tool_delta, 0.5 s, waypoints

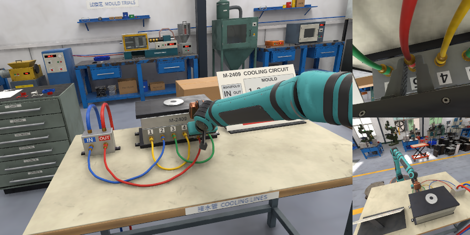R 63 440 922, -13 67 73, -98 0 -17, 14. Camera 1344, -2 36 93, 100 7 0

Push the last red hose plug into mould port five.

R490499512500500500486
